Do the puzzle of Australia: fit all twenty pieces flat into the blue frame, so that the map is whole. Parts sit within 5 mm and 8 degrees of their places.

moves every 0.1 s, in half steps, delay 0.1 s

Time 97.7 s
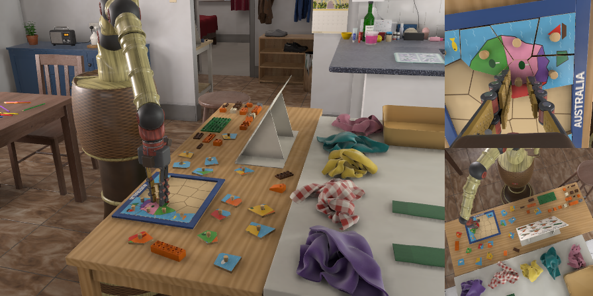C523 R441672562500600500408500538025e414535638

R501468502
R501440502
R500418500
R496428505
R500452503
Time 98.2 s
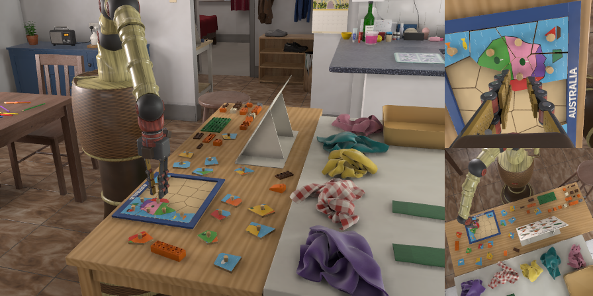C523 R442663562500600500408500538025e413528640

hold
hold
hold
B500499500
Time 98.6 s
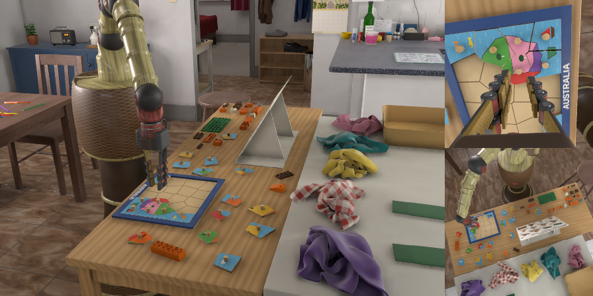C523 R442658562500600500408500538025e412525641

B502495500
B505488500
B509479500
B512470500
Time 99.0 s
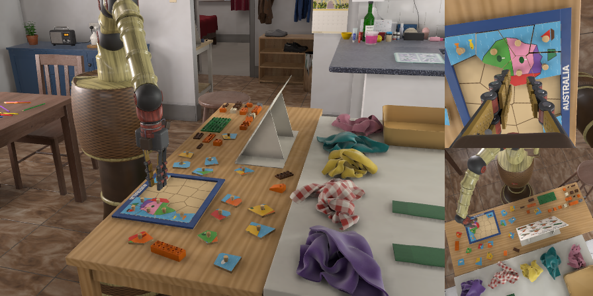C523 R441657560500600500408500538025e412525639

B515462500
B518454499
B522448499
B524442500
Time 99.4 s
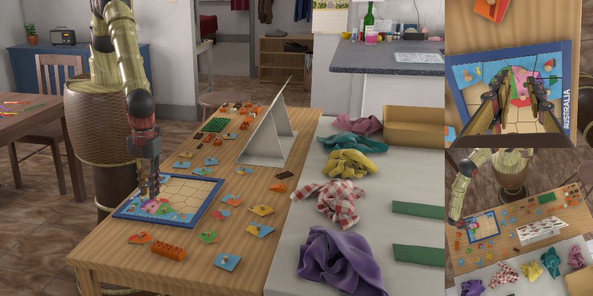C523 R436658545500600500408500538025e407526623

B525437500
B527434500
B528432499
B528431499
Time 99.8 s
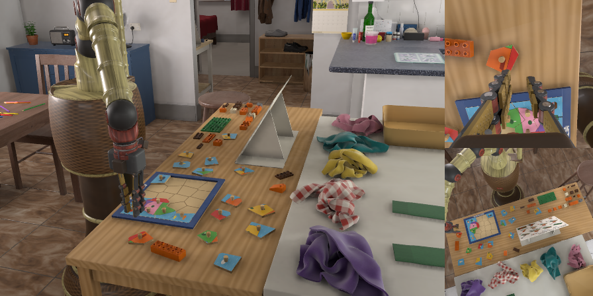C523 R429658519500600500408500538025e400525598

B527431500
B527433500
B526436499
B524440499
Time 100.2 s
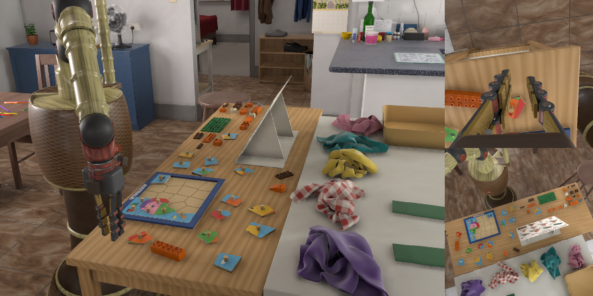C523 R420658490500600500408500538025e391525569

B522446500
B520452500
B517459500
B513467500
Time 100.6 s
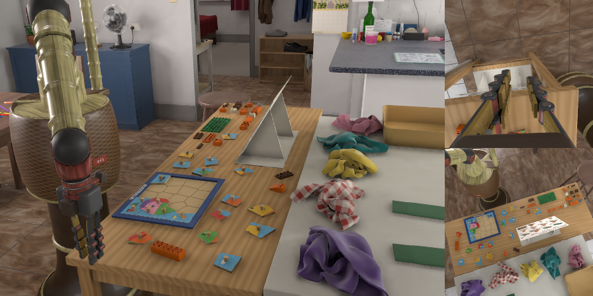C523 R413658466500600500408500538025e384525546

B509476500
B506485500
hold
hold
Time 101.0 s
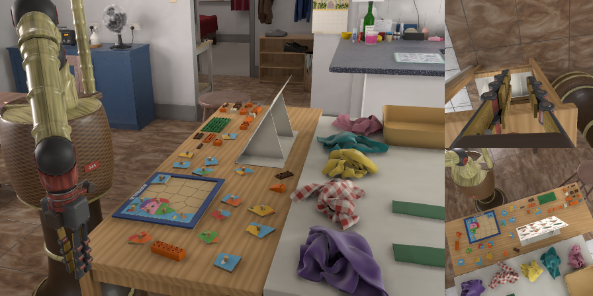C523 R409658455500600500408500538025e381524535

R500496503
hold
hold
hold
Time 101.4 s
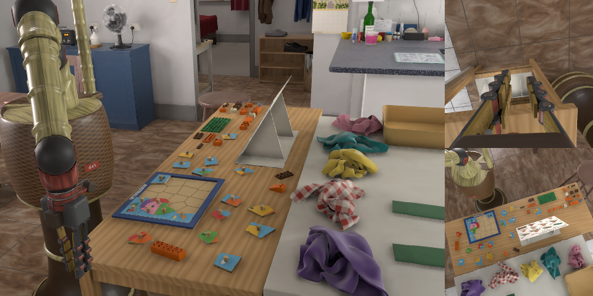C523 R409657455500600500408500538025e380525534

hold
hold
hold
R509496506500504500500
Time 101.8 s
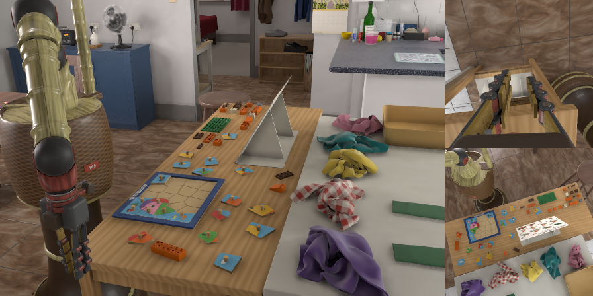C523 R409658455500600500408500538025e380525534

R522496511500510500500
R547496518498520501500
R568496528498530501500
R595496538500536500500
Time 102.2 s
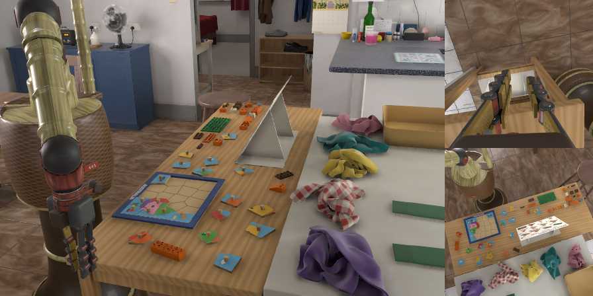C523 R414658457500600500411500545025e383525535

R612496544500540500500
R624496547499540498500
R627496548499540498500
R629496548499540498500
